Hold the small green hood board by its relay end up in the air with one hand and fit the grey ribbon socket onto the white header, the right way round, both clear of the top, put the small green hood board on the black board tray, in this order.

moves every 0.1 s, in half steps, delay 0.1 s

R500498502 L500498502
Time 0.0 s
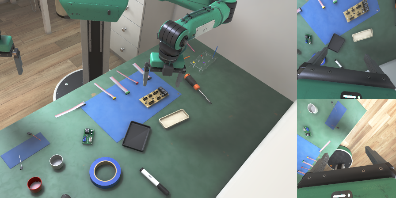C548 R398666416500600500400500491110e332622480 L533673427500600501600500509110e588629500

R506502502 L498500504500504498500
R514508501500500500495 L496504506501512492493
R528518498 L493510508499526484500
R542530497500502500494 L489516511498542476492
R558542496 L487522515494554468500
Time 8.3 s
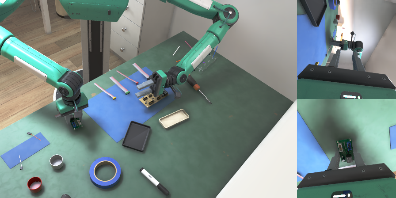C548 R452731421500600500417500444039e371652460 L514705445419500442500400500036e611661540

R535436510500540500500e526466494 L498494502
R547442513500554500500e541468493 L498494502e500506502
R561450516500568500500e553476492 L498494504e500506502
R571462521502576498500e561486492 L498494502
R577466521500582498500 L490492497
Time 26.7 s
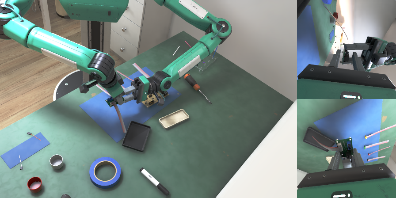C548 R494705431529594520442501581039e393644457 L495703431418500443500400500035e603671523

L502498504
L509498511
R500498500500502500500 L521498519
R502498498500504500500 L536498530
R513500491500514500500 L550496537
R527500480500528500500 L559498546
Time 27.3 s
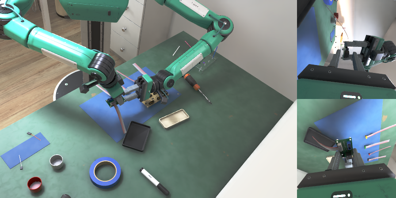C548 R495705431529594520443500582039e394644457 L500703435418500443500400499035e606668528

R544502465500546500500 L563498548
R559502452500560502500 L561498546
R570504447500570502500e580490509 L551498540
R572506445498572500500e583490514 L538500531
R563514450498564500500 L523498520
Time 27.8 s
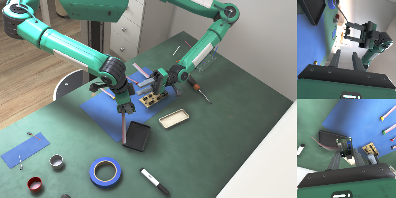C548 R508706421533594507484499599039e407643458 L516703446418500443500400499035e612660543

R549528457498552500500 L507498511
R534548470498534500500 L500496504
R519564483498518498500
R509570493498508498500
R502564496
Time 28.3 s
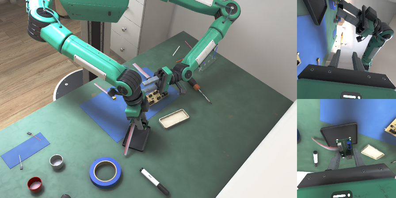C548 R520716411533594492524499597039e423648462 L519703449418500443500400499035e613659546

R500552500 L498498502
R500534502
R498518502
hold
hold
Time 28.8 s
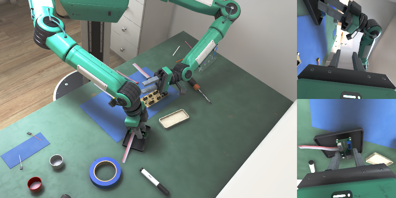C548 R521729410533594491525500597039e426655463 L519703449418500443500400500035e613659546

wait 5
R496496502
R494498498
R492500495
R490500495
R490500495
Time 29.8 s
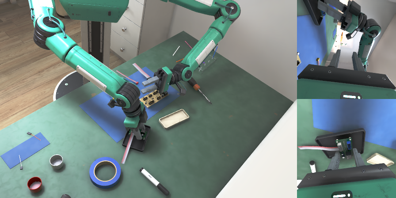C548 R520729409533594491525500597039e426656463 L519703449418500443500400500035e613659546

R490500493
R494502496
R496504500
R498508502
R496510502
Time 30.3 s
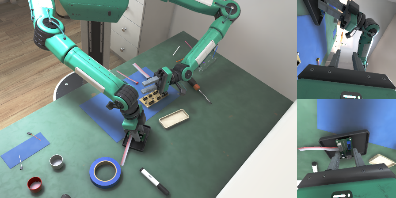C548 R519730407533594491525500597039e426657464 L519703449418500443500400500035e613659546

R498510504
R498498502
hold
R498496502
R498496504
hold
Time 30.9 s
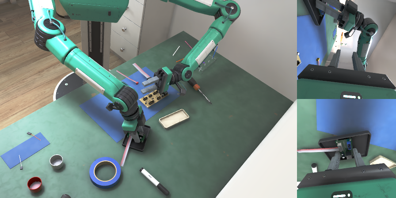C548 R519731407533594491525500597039e426658464 L519703449418500443500400500035e613659546

hold
R498496502500500500510
hold
hold
R498492504
R498482504
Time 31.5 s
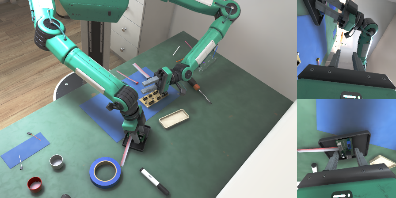C548 R519731407533594491525500597049e426657464 L519703449418500443500400500035e613659546

R496458502
R496432502
R498410502
R498398504
R498408504
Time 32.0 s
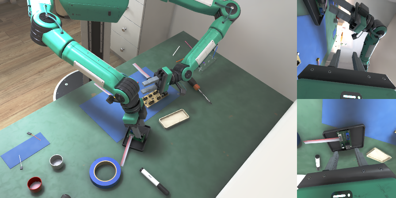C548 R519716407533594491525500597049e423646462 L519703449418500443500400500035e613659546

R496436502
R498466502
hold
R498496502
hold
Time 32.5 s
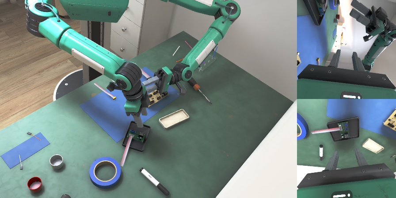C548 R519704407533594491525500597049e423642462 L519703449418500443500400499035e613659546

hold
R498498504
hold
hold
hold
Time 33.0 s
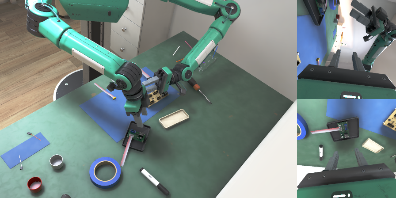C548 R519704407533594491525500597049e423642462 L519703449418500443500400500035e613659546

hold
hold
hold
hold
hold
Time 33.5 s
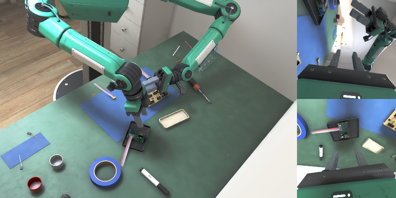C548 R519704407533594491525500597049e423642462 L519703449418500443500400500035e613659546

done
